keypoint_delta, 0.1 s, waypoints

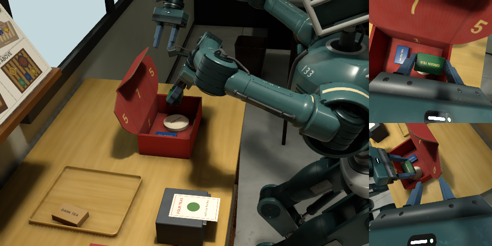R -88 624 1356, -27 79 -55, -88 3 47, 42. L -55 724 1212, -54 84 10, 18 1 98, 69. Base. Camera 1644, -2 57 82, 100 3 0

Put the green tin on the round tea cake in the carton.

R499500499500501502500501502 L501547499498500496500500505 B500500500
